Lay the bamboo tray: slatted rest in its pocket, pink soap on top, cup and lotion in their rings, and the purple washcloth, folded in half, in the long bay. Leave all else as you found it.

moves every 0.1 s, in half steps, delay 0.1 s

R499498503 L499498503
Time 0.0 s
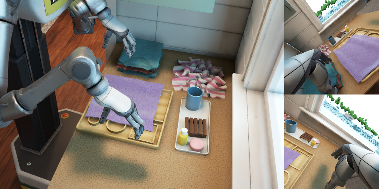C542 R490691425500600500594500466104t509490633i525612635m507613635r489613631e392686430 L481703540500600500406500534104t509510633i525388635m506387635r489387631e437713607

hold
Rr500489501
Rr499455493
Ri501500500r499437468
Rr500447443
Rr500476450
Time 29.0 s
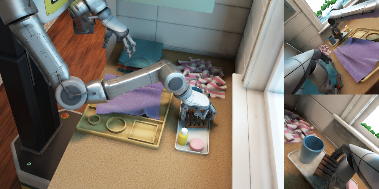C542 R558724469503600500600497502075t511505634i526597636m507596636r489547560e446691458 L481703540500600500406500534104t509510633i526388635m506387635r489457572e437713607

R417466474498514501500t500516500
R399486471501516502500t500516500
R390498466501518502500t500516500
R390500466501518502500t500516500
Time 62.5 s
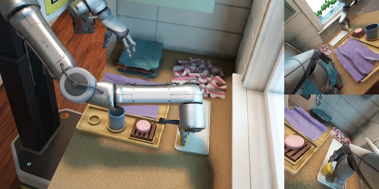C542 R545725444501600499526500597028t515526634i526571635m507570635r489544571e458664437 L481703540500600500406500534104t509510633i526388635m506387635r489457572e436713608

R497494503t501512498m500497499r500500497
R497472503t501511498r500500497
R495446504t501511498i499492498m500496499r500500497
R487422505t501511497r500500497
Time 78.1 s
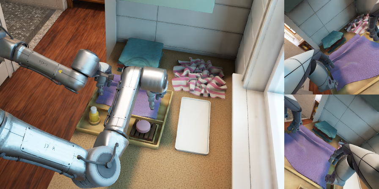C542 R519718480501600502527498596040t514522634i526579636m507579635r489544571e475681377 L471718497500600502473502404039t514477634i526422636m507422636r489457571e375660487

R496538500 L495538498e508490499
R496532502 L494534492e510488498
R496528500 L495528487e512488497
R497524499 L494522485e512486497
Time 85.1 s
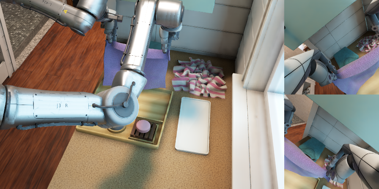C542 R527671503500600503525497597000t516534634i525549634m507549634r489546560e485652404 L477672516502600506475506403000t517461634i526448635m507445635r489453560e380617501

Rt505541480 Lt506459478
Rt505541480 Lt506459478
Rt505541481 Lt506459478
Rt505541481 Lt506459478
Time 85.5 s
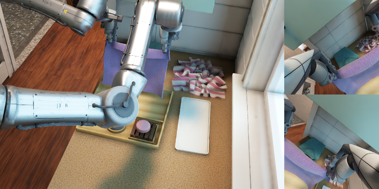C542 R527671503500600503525497597000t516534634i525549634m507549634r489546560e485652404 L477672516502600506475506403000t517461634i526448635m507445635r489453560e380617501

Rt505541480 Lt506459478
Rt505541480 Lt506459478
Rt505541480 Lt506459478
Rt505541481 Lt506459478
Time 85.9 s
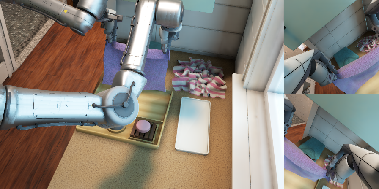C542 R527671503500600503525497597000t516534634i525549634m507549634r489546560e485652404 L477672516502600506475506403000t517461634i526448635m507445635r489453560e380617501

Rt505541481 Lt506459478
Rt505541480 Lt506459478
Rt505541480 Lt506459478
Rt505541480 Lt506459478
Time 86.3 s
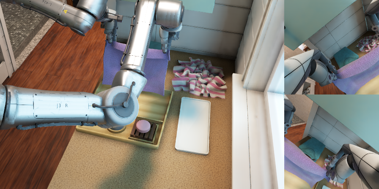C542 R527671503500600503525497597000t516534634i525549634m507549634r489546560e485652404 L477672516502600506475506403000t517461634i526448635m507445635r489453560e380617501

Rt505541481 Lt506459478
Rt505541481 Lt506459478
Rt505541480 Lt506459478
Rt505541480 Lt506459478
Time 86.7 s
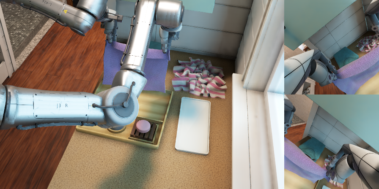C542 R527671503500600503525497597000t516534634i525549634m507549634r489546560e485652404 L477672516502600506475506403000t517461634i526448635m507445635r489453560e380617501

Rt505541480 Lt506459478
Rt505541481 Lt506459478
Rt505541481 Lt506459478
R497510503t505541480 L496508506t506459478
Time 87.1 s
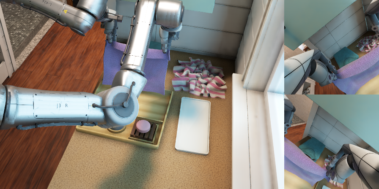C542 R527671503500600503525497597000t516534634i525549634m507549634r489546560e485652404 L477672516502600506475506403000t517461634i526448635m507445635r489453560e380617501

R498528510500498500500t505541480 L497526514t506459478
R494538496t505541480 L494538502t506459478
R489536470t505541481 L491540478t506459478
R485530445t505541481 L487534453t506459478
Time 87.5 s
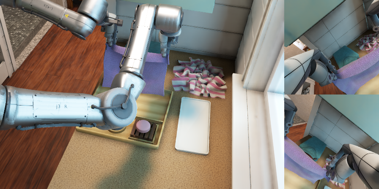C542 R527678502500600503524497597000t516534634i525549634m507549634r489546560e484656401 L477679516502600506475506403000t517461634i526448635m507445635r489453560e379622500

R481526436t505541480 L484528442t506459478
R481530434t505541480 L480528437t506459478e504516494
R481536434t505541480 L480534437t506459478e504522490
R481542434t505541481 L480538439t506459478e507526486
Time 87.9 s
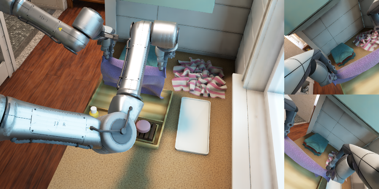C542 R523685489501600503524497597000t516534634i525549634m507549634r489546560e484666388 L474685503502600506475507403000t517461634i526448635m507445635r489453560e379626500

R481544436t505541481 L481542436t506459478
R482550438t505541480 L481548436t506459478
R484552442t505541480 L482550438t506459478
R484558448t505541480 L484554446t506459478
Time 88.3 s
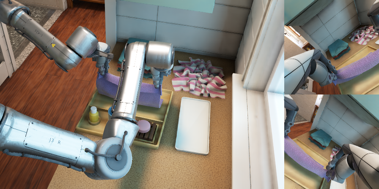C542 R520695476501600503524497597000t516534634i525549634m507549634r489546560e481673374 L470695491502600506475506403000t517461634i526448635m507445635r489453560e380633497

R486564456t505541481 L483560451t506459478e508536477
R490570472t505541480 L486568462t506459478
R495574487t505541480 L492572475t506459478
R501562513t505541480 L496566502t506459478
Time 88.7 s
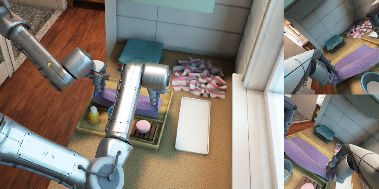C542 R519708470500600503524497597000t516534634i525549634m507549634r489546560e477678367 L468707483502600506475506403000t517461634i526448635m507445635r489453560e381639493

R508542538t505541480 L503552527t506459478
R509528553t505541480 L508536544t506459478
R508526553t505541480 L509530551t506459478e500506496
R507526547t505541480 L508526549t506459478
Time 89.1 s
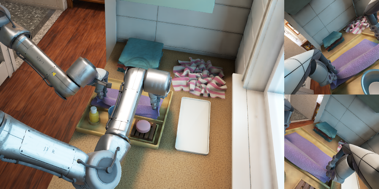C542 R521717477500600503524498597000t516534634i525549634m507549634r489546560e475680373 L470718489501600506475506403000t517461634i526448635m507445635r489453560e381645490

R507528543t505541480 L508524544t506459478
R507526536t505541480 L507524536t506459478
R504522531t505541480 L505520533t506459478
R502512521t505541480 L502512521t506459478
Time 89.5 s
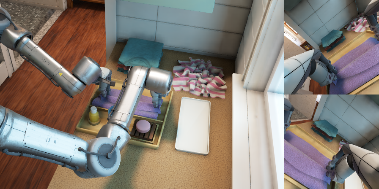C542 R523724486500600503524498597000t516534634i525549634m507549634r489546560e474679383 L472724497501600506475506403000t517461634i526448635m507445635r489453560e381647489

R499506509t505541480 L498506512t506459478
Rt505541480 Lt506459478
Rt505541480 Lt506459478
R497496499t505541480 Lt506459478
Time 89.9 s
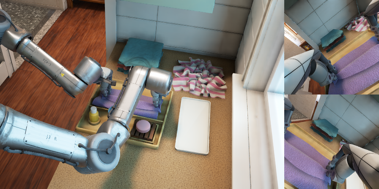C542 R523725488500600503524497597000t516534634i525549634m507549634r489546560e474679386 L473725500502600506475506403000t517461634i526448635m507445635r489453560e381648488

Rt505541480 Lt506459478
Rt505541480 Lt506459478
Rt505541480 Lt506459478
R497496497t505541480 L497496497t506459478
R494496492t505541480 L496496491t506459478
R495496487t505540482i494484491m497484489 L495498487t505461480i493519490m498518489
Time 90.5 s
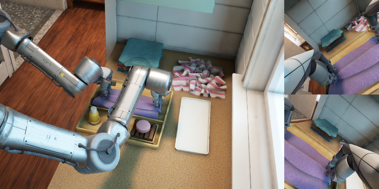C542 R523725488500600503524497597000t516534634i525549634m507549634r489546560e474679386 L473725500502600506475506403000t517461634i526448635m507445635r489453560e381648489

Rt503529489i497494496m499494494r500499503 L495498489t503473489i496510495m499509494r500502503
Rt501510498i501511502m500510500r500497507 Lt500494497i500493500m500495499r500503507
Rt500499500i502517501m500518501r500497508 Lt499506500i500485501m500487500r500501508
Rt499496501i501516500m499517501r500498507 Lt499508500i501482501m500487501r500502507
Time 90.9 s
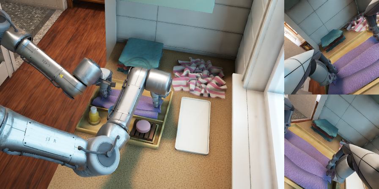C542 R523725486500600503524497597001t516537633i525554635m508554634r489545564e474680385 L472725498502600506475506403000t517460634i526445635m507443634r489455563e381648488

Rt499493501i500513499m499512501r500500505 Lt498510501i499487499m500489501r500501505
Ri499505500m500503500 Lt499504501i499497500m500497501
Rt500499500i500500501r500501501 Lm500501500
Rm500498500 Lt500496500i500501500m500501500
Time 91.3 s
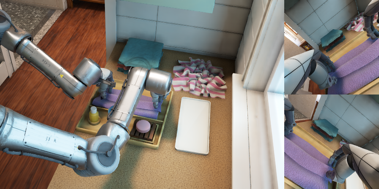C542 R523725487500600503524497597022t516532634i525571635m507570635r489543572e474680385 L472725498502600506475506403023t515469634i525429636m507429635r489457571e381648488

Lt501490498i500503499m500504499r500500498
Lt501489498i500504499r500500497
Lt500495499i500502499r500500497
R497496499502500499500 L497496499502500499500r500500497
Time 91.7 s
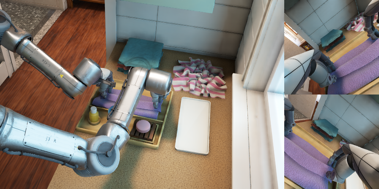C542 R523725486500600503524497597020t516532634i526569636m507569635r489544571e474680385 L472725498502600506475506403012t517461633i525432635m507433635r489457570e381648488

R497496497507500497500 L497496497510500498500t499502500i500499500r500500497
R495496493516500496500 L495496493517500495500t499502501r500499498
R494494492525500493500 L493496490527500493500t499502501m500499501
R493494490532500493500 L493494490532500493500r500500501e511508476
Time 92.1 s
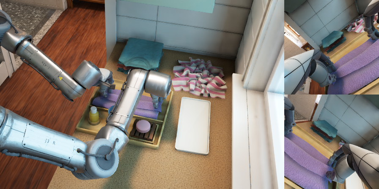C542 R523725486502599510524490596020t516532634i526569636m507569635r489544571e472683380 L472725498504599514476515404012t517461634i525432635m507434635r489456566e381650487

R494496492532500493500 L495494489532500493500r500500502e514508472
R495500493527500493500 L496498495525500493500
R498508501517500495500 L498508505516500496500t499503500i500501501r500501505
R500510511510500498500 L501512517508500499500t499505500i500499501m500499500r500501504
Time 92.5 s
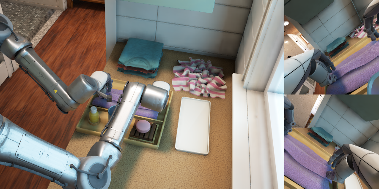C542 R523724486508595530523469592020t516532634i526569636m507569635r489544571e467688373 L472724497509594534477535409013t516462634i525432635m507433636r489456568e383652483

R502506525 L504508529t499505500
R504500535 L506500534
R506498539 L506498539m500499500
R508496538 L506498539
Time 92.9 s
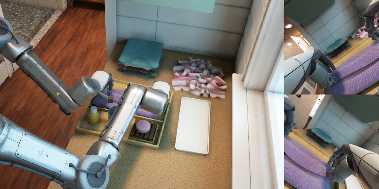C542 R524726491508594533523467591020t516532634i526569636m507569635r489544571e468687379 L474726503509593535477537410020t516468634i525432636m507432636r489457571e383652482

R507494536 L506496539
R506488534 L505490537
R503468527 L504472531e503482507
R500448515497500499500 L502454519497500499500e502466521
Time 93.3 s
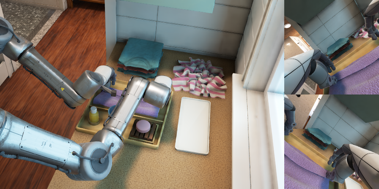C542 R526725499507594532523467592020t516532634i526569636m507569635r489544571e469684387 L476725511509593535477536410020t516468634i525432636m507431636r489457571e383651483

R494430492486500502500 L497434497487500501500e498452536
R492418475476500504500t500497500i500503499m500503500 L490420481478500505500t500502500i500498500m500498500e493444544
R489406468472500505500t499494500i500506500m500507500 L489404470475500507500t499505500i500494500m500494500e493434544
R489402468473500507500t499491500i500509500m500509500 L489398468473500507500t499508500i500491500m500491500e493434540
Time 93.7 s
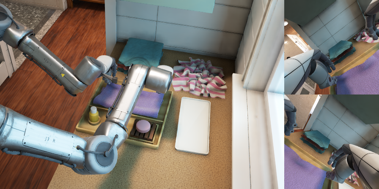C542 R525711496506597522523477595023t515531634i526570635m507570635r489544571e475678386 L475712510507596526476527407022t515469634i525430636m507430636r489457571e381639492

R490402472475500507500t498490500i500511500m500510500 L491398469475500507500t498510500i500489500m500490500e494438531
R492410477479500507500t498489500i500511500m500511500 L492406475477500508500t498511500i500489500m500489500e498444520
R493430483484500504500t498489500i500511500m500511500 L492428482483500505500t498511500i500489500m500489500
R495454487488500503500t498489500i500511500m500511500 L495454487488500503500t498511500i500489500m500489500
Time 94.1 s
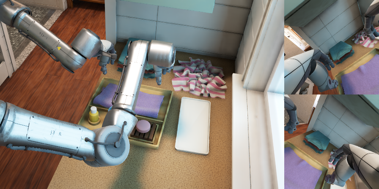C542 R524693491502600507525493597049t513519634i526583635m507583635r489544571e482668387 L474693503503599510475510404048t513481634i525417636m507417636r489457571e380628499

R494476492t498489500i500511500m500511500 L497476493494500502500t498511500i500489500m500489500
R497488497t498490500i500510500m500510500 L496488495t498511500i500490500m500490500
R497496499
hold
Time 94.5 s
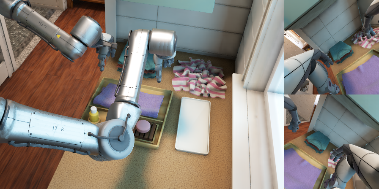C542 R523689489501600503525497597073t511507634i526596636m507596635r489544571e483666388 L474688502502600506475506403072t511493634i525405636m507405636r489457571e380626499

hold
hold
R496518502498498501500t500497500i500503500m500504500 L497520503496504502500t499504500i500496500m500496500
R496542502496498502500t499495500i500505500m500505500 L497544508494508502500t499505500i500494500m500494500
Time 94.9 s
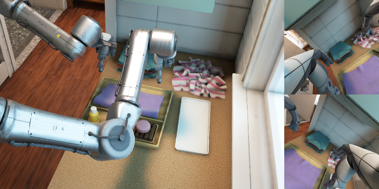C542 R524689489501600503524497597079t511503634i526599636m507598635r489544571e483666388 L473688502502600506475506403079t511497634i525402636m507402636r489457571e380626499

R496570506494498502500 L497572512492512501500
R497586508492496501500m500502500 L497586514490516502500e491544495
R497596508492496501500 L496596515488518503500e492546492
R496594506492496501500 L496594515488516503500e495548487
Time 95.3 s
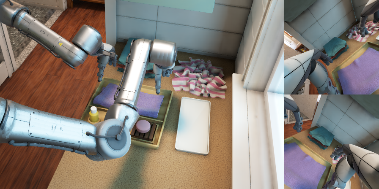C542 R523707491499600497522503598089t510498634i526603636m507603635r489544571e480670391 L474707505499600498464498407090t510502634i525396636m507396636r489457571e378635498

R495582504494496501500 L495584513490514502500e497548484
R495564504496498500500 L495568509492512501500e501540482
R496550502 L495554504
R496544500499500498500 L496544502
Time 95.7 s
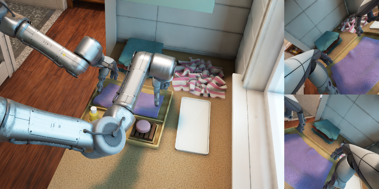C542 R523722492498600493520507598089t510498634i526603636m507603635r489544571e476672395 L473722507496600492457492410090t510502634i525396636m507396636r489457571e377643496

R497536497 L496538500
R497528497 L497530499
R497516499 L496518500
Rt500499500m500499500 Lt500495501i500502501m500503500r500500499
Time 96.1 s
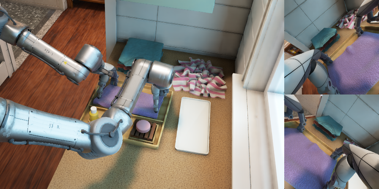C542 R523729491498600493520507598089t510498634i526603636m507603635r489544571e475674395 L473728507497600493457492410090t510502634i525396636m507396635r489457571e378648493

R497500497t500504500i500498500m500497500r500500499 L491502495500494500500t500486501i500506501m500507500r500500497
R496498495t500509501i499495501m500495500r500500497 L486502493500490500500t500478501i499510501m499511500
R495498493t500511501i499494501m500494500 L482500488500488500500t500481500i499510501m499511500r500500497
R494496492502500499500t500507500r500500497 L481500486500486500500t499491499i499508500r500500497
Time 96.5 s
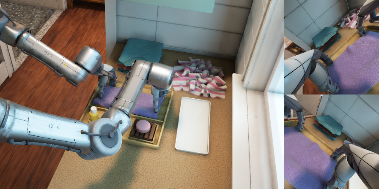C542 R523729491498600493520507598078t511505635i525600636m507599635r489544569e475674395 L472729506498600494462493408064t513483636i525403637m507404635r489457568e377648493

R494496492504500498500t499501499r500500497 L483498486500486500500t498500498i500505499m500505499r500500497
R496496491504500500500t499498499i500499499r500500497 L486498487502488499500t499499498i500509498m500508499r500499497
R497496493i501499499m500499500r500500497 L489498489t499501499r500499497
Ri501499499m500498500r500501499 Lm500506500r500499497
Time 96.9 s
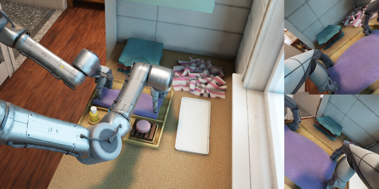C542 R523729489499600496520505598075t511506634i525597636m507597635r489544565e475676392 L470729503499600494469494405052t513481634i525412635m507413634r489456564e376649493

Ri500499500 Lt499500500i500504500m500504501r500499498
Ri500499500r500500502 Lr500499501
R496496500i500499500m500499500r500500503 Lm500502500r500500503
Li500502500m500502500r500501504
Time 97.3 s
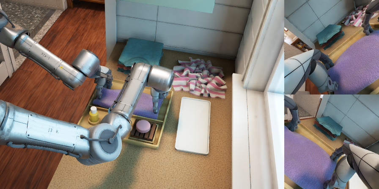C542 R523729489498600496520505598074t511506634i525596635m507595635r489544566e475676392 L470729503499600494469494405049t513481634i525415635m507416635r489455563e376649493

Rr500500502
R497498499497500499500t499498500i500502500m500502500 L496496502494500502500t499505501i500497501m500496501r500500502
R498498501493500499500t499494499i500507500m500507500r500499502 L495496504489500505500t497515501i501487501m500486501r500500503
Rt499491499i500510500m500510500r500499503 Lt497521500i500480500m500478500r500501504
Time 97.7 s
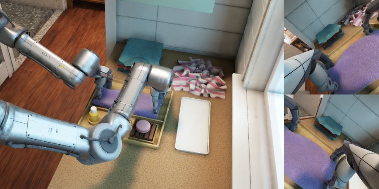C542 R523729489499600493520507598078t511503634i526598636m507597635r489544569e475675393 L469728503497600491469490405058t512486635i525412636m507413636r489456568e377649493

R497496499m500509500 L496498500t497518499i500481499m500480499r500501504
Li500484498m500484499
R497498497t500498500 L496500500502498499500i500489498m500488499
L496500500e507496495
